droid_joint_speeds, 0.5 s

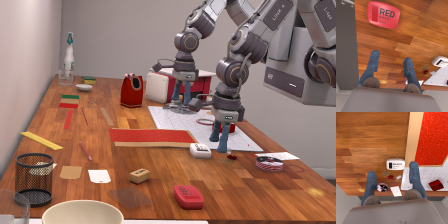R joints 137 1 42 102 35 -38 -4, 374 -62 182, -2 2 -100, 23 -97 -2, 72. L joints 148 5 -7 123 -5 -24 -7, 343 247 144, 2 -9 -100, 0 -100 9, 53. Torso joints 532. Base. Camera 681 1204 439, -20 -95 -23, -98 18 10

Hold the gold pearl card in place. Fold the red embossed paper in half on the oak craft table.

[0.03, 0.12, -0.38, -0.01, -0.22, -0.10, -0.94, 0.00, -0.11, -0.09, 0.45, 0.03, -0.09, 0.26, 0.41, 1.00, 0.000, 0.000, 0.000, 0.000]
